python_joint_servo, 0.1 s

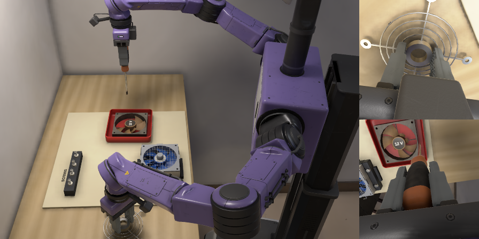R joints 115 16 82 59 -23 -127 -105, 586 -95 264, -1 1 -100, 24 -97 -1, 30. L joints 135 71 33 109 -57 -86 24, 458 380 32, 0 0 -100, -52 -86 0, 37. Torso joints 711. Camera 196 991 948, 14 -76 -64, -98 -19 2
right.servo_j([2.008, 0.282, 1.433, 1.024, -0.400, -2.225, -1.838])
right.gripper.move(0.030)
left.servo_j([2.350, 1.235, 0.573, 1.904, -0.988, -1.506, 0.421])
left.gripper.move(0.037)
torso.move(0.711)

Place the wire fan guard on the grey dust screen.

right.servo_j([2.009, 0.282, 1.433, 1.025, -0.399, -2.225, -1.837])
right.gripper.move(0.020)
left.servo_j([2.366, 1.239, 0.574, 1.908, -0.976, -1.525, 0.428])
left.gripper.move(0.031)
